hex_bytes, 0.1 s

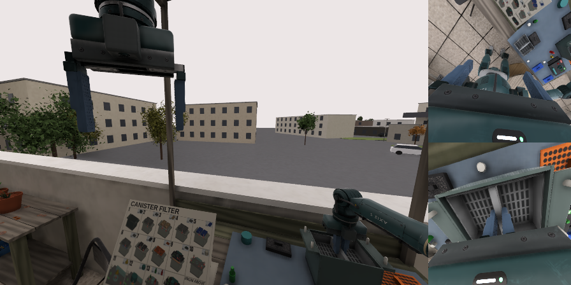R 466 469 470, 0 100 0, 95 0 -30, 11. L -113 0 210, 0 100 0, 96 0 29, 110. Base. Camera 607, 0 14 99, 100 0 0

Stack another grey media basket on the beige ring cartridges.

80180089C800800800FF0800800800800800800000800800800
